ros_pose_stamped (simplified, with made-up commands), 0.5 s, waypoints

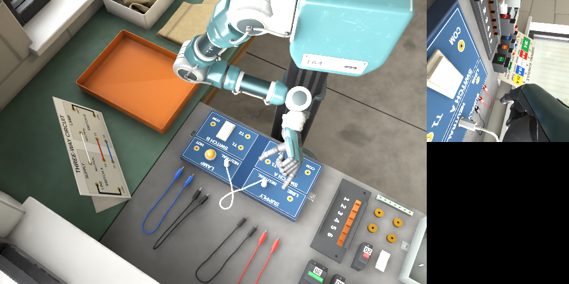R 233 -56 101, 60 -57 -56, 69 72 0, 66, tips 18 -7 124, 15 104 124, 7 44 74, -10 40 66, -21 39 60. Base. Camera 634 -103 1113, -41 -13 -90, -21 98 -5
pose: {position: {x: 0.2325, y: -0.0560, z: 0.1011}, orientation: {x: 0.331, y: 0.819, z: -0.175, w: 0.435}}
gripper: {position: 0.0655}
thumb: {thumb_x: 0.0176, thumb_y: -0.0070, thumb_z: 0.1240}
index: {index_x: 0.0147, index_y: 0.1035, index_z: 0.1242}
middle: {middle_x: 0.0065, middle_y: 0.0436, middle_z: 0.0737}
ring: {ring_x: -0.0099, ring_y: 0.0399, ring_z: 0.0661}
little: {little_x: -0.0212, little_y: 0.0394, little_z: 0.0596}
base: {forward: 0.0000, left: 0.0000, turn_left: 0.000}

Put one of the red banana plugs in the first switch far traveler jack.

pose: {position: {x: 0.2335, y: -0.0529, z: 0.1350}, orientation: {x: 0.330, y: 0.820, z: -0.172, w: 0.434}}
gripper: {position: 0.0559}
thumb: {thumb_x: 0.0156, thumb_y: 0.0019, thumb_z: 0.1244}
index: {index_x: 0.0153, index_y: 0.0957, index_z: 0.1254}
middle: {middle_x: 0.0066, middle_y: 0.0437, middle_z: 0.0736}
ring: {ring_x: -0.0099, ring_y: 0.0399, ring_z: 0.0662}
little: {little_x: -0.0209, little_y: 0.0394, little_z: 0.0595}
base: {forward: -0.0001, left: 0.0001, turn_left: 0.000}
